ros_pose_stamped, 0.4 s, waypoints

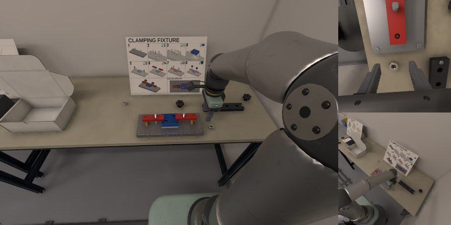R 402 -27 93, 0 0 -100, 100 0 0, 49. Camera 11 147 547, 66 -2 -75, -4 -100 0
pose: {position: {x: 0.4021, y: -0.0275, z: 0.0930}, orientation: {x: 0.706, y: 0.708, z: 0.001, w: 0.000}}
gripper: {position: 0.0488}

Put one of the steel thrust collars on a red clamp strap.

pose: {position: {x: 0.3972, y: -0.0654, z: 0.0477}, orientation: {x: 0.706, y: 0.708, z: -0.001, w: 0.001}}
